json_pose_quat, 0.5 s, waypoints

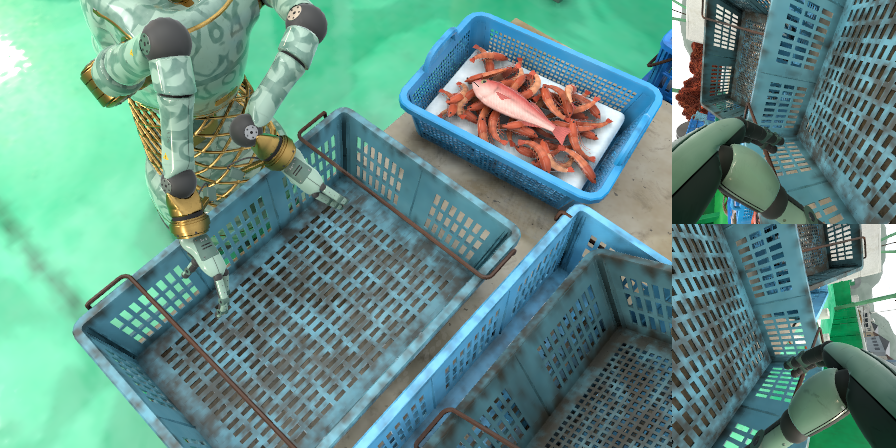R 425 -311 472, 0 -48 -88, 100 1 0, 81, tips 13 -10 103, 18 89 104, 3 90 105. L 423 -20 471, -1 48 -88, -100 -1 0, 81, tips 13 10 103, 18 -89 104, 3 -90 105. Camera 897 -436 1409, -37 35 -86, 72 70 -3
{"right": {"position": [0.425, -0.311, 0.472], "rotation": [0.176, 0.683, 0.687, -0.174], "gripper": 0.081, "thumb": [0.013, -0.010, 0.103], "index": [0.018, 0.089, 0.104], "middle": [0.003, 0.090, 0.105]}, "left": {"position": [0.423, -0.020, 0.471], "rotation": [0.175, -0.688, 0.682, 0.178], "gripper": 0.081, "thumb": [0.013, 0.010, 0.103], "index": [0.018, -0.089, 0.104], "middle": [0.003, -0.090, 0.105]}}

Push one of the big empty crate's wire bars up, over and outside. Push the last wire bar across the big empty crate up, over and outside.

{"right": {"position": [0.425, -0.311, 0.399]}, "left": {"position": [0.423, -0.020, 0.399]}}
